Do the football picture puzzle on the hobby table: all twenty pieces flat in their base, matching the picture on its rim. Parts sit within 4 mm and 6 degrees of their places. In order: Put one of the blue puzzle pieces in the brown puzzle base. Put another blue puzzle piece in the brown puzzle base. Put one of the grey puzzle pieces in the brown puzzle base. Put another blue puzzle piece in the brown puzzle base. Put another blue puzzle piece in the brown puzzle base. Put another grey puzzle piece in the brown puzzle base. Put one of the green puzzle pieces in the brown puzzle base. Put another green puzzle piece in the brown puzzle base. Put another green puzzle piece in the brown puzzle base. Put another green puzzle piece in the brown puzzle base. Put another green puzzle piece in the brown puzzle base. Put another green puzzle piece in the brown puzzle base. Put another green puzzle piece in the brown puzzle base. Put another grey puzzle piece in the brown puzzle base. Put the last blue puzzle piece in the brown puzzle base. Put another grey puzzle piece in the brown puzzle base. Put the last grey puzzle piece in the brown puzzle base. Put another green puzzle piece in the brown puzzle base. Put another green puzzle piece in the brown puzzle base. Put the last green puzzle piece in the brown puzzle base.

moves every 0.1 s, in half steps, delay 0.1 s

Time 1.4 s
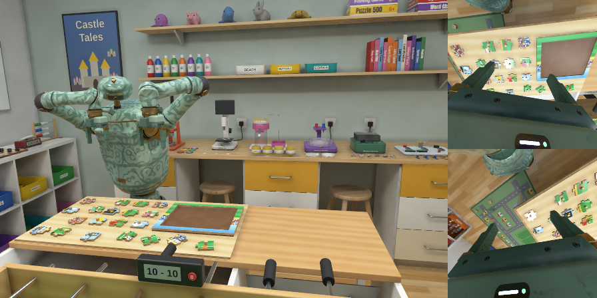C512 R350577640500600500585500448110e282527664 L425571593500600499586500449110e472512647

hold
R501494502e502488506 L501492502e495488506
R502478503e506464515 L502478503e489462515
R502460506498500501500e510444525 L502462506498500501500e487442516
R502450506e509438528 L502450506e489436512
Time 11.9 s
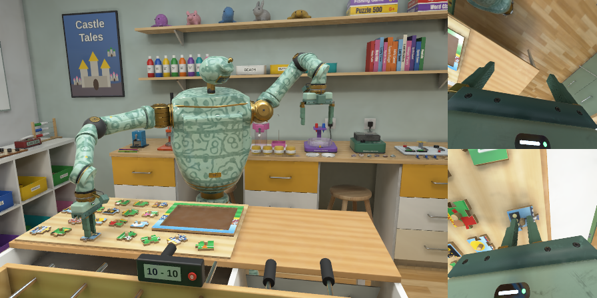C512 R377636526500600500478500402011e367550591 L597553602500600500599500515110e596487673

hold
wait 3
R498486501
R501470502
R508456504499510498500
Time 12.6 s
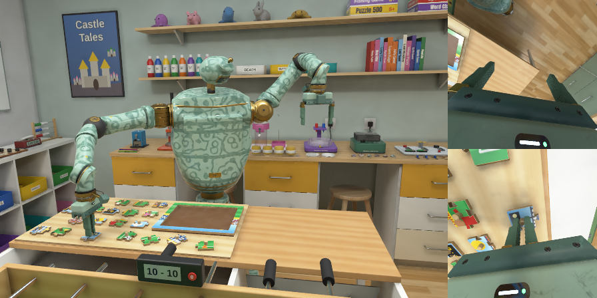C512 R377635526500600500478500402010e367550591 L597553602500600500599500515110e596487673

R516452506500522500500
R527462508500538500500
R537478511500550500500
R543492516502558499500
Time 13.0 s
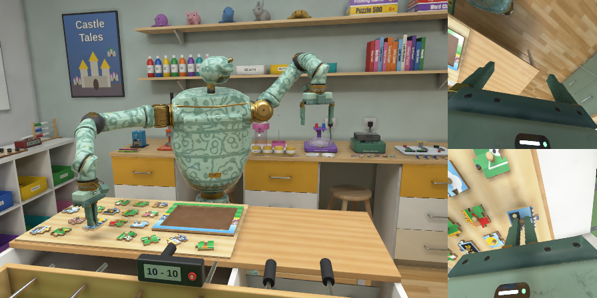C512 R381626527500600499462499408010e365546593 L597553602500600500599500515110e596487673

R546498517502564499500
R547500516502566499500
R550500516502566499500e505496494
R549498517500566500500
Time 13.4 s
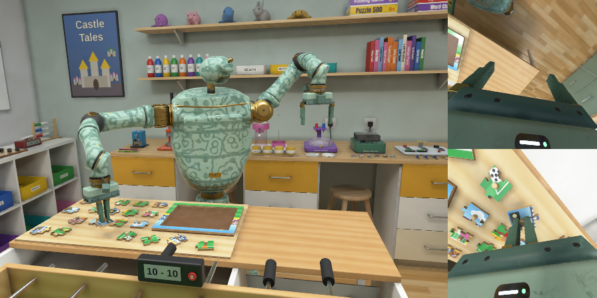C512 R391625530500600500424500435010e365546593 L597553602500600500599500515110e596487673

R549498517500566500500
R549500517502566499500
R547500516502566499500
R549498515500566500500
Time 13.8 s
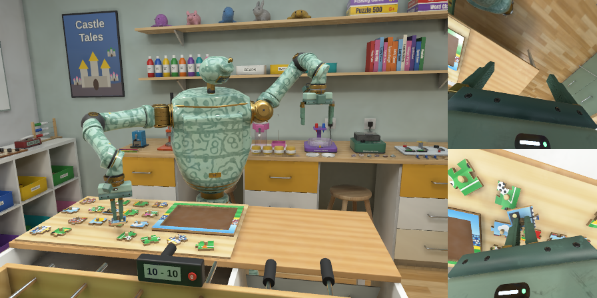C512 R402625534500600500402500481010e366546592 L597553602500600500599500515110e596487673

R547498516500566500500
R547500516502568499500
R547500516502568499500
R549498517500566500500
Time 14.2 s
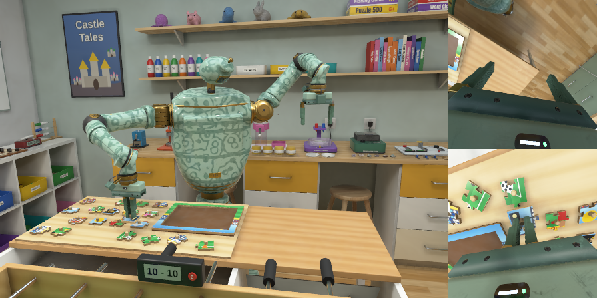C512 R413625537500600500405500531010e368548589 L597553602500600500599500515110e596487673

R549498517500566500500
R547500516502566499500e517504483
R547500516502566499500
R547498516500566500500
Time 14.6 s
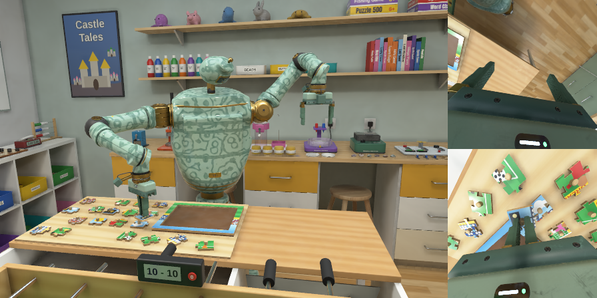C512 R424625541500600500432500574010e372549586 L597553602500600500599500515110e596487673

R549498517500566500500
R549498517502568499500
R547500516502566499500
R541502513500556500500
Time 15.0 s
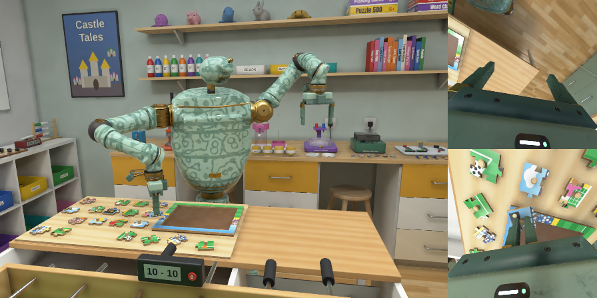C512 R435625544500600500478500597010e376552582 L597553602500600500599500515110e596487673

R532502512500546500500
R523506508499534498500
R516512506499520498500
R508510504500510500500
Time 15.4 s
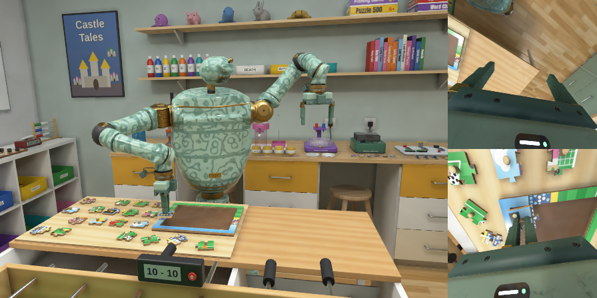C512 R442626546500600500514500599010e380556580 L597553602500600500599500515110e596487673

R501506502500504500500
R500502500500502500500
hold
hold
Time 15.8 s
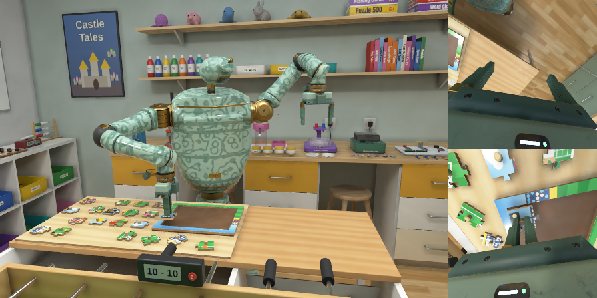C512 R443628547500600500519500598010e381557580 L597553602500600500599500515110e596487673

hold
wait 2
R502506496500502500500
R504512492500504500500
R503516493
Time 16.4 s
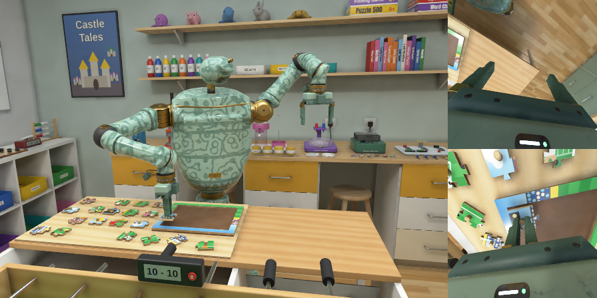C512 R444629546500600500520500598010e381557579 L597553602500600500599500515110e596487673

R500518500
R498518501
R500516500
R500516500
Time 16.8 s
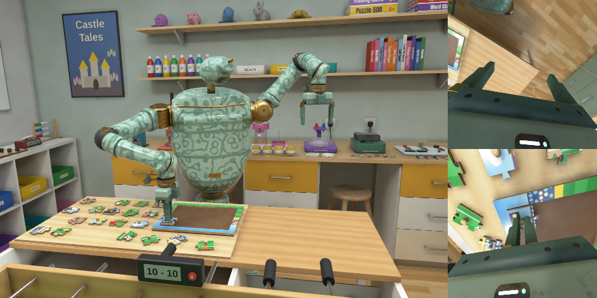C512 R444633545500600500521500598010e382559579 L597553602500600500599500515110e596487673

R497514500
hold
R500502500
hold
hold
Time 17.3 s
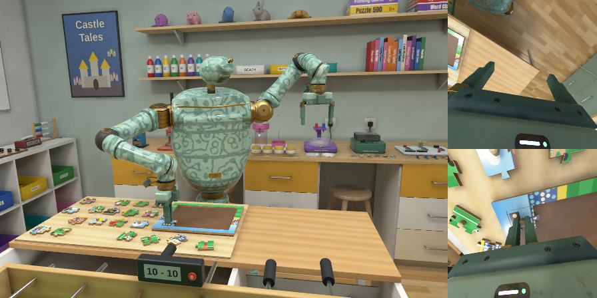C512 R443635545500600500521500598010e383561579 L597553602500600500599500515110e596487673

R500502500500500500524
hold
hold
hold
R500488503
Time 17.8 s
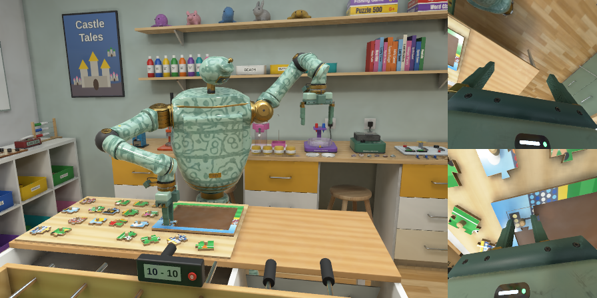C512 R444636545500600500521500598034e383561579 L597553602500600500599500515110e596487673

R498474501
R491468504
R474470511
R449476518e458476527
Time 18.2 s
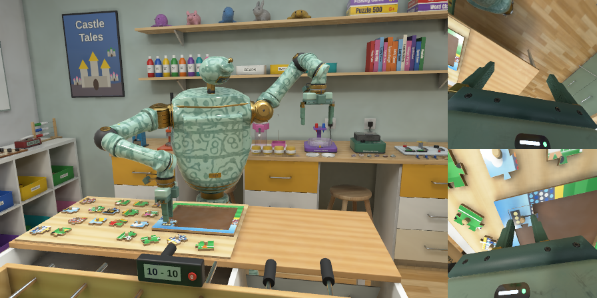C512 R443631545500600500521500598034e381559580 L597553602500600500599500515110e596487673

R426486527e440474544
R408494535e431484562
R397498540e426486576
R392500541
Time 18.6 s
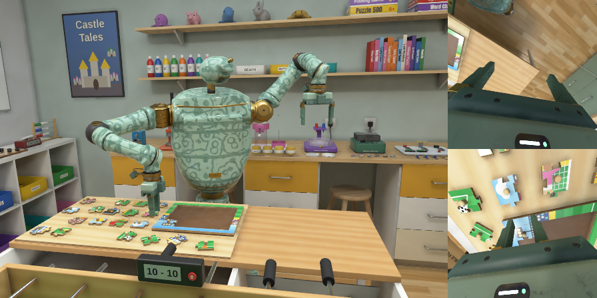C512 R427628551500600500521500598034e369554590 L597553602500600500599500515110e596487673

R389500541
R389498541
R390498542
R392500541
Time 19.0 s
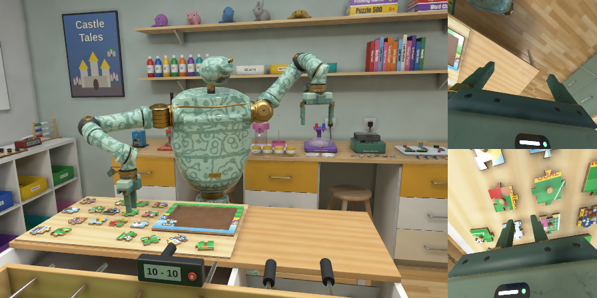C512 R403628561501600500521500598034e354551610 L597553602500600500599500515110e596487673

R392500541500500503500
R389500541
R389500541
R390500542
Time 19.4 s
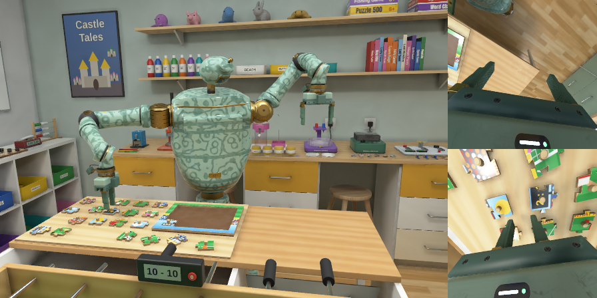C512 R379628570500600499520501598034e348547630 L597553602500600500599500515110e596487673

R389498541
R391498539e499492554
R390500542e501496550
R398502539e502494538
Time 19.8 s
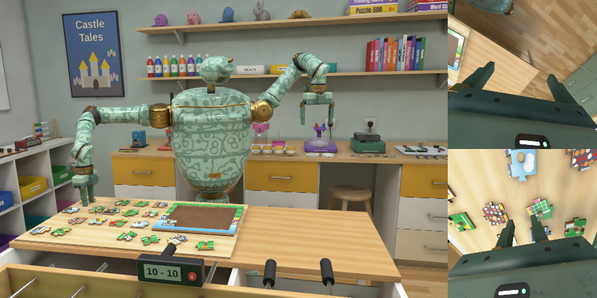C512 R354627579500600500521500598034e346543645 L597553602500600500599500515110e596487673

R415502532e502496523
R436506523
R457510515
R475512510
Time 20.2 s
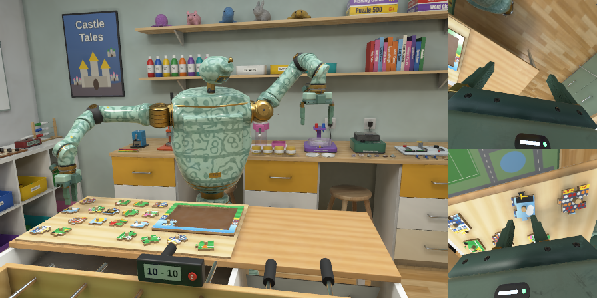C512 R334629587500600500521500598034e347542651 L597553602500600500599500515110e596487673

R489510505
hold
R500500500
R500500500
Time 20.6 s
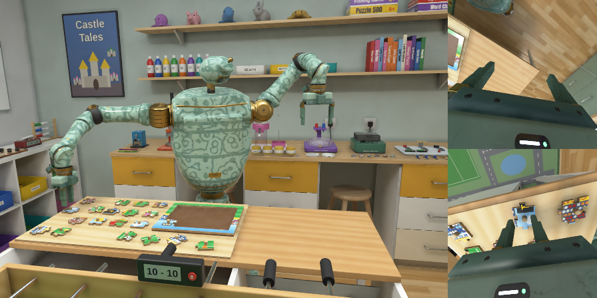C512 R332630588500600500521500598034e347542651 L597553602500600500599500515110e596487673

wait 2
R507514503
R512528504
R508526501
R503520500
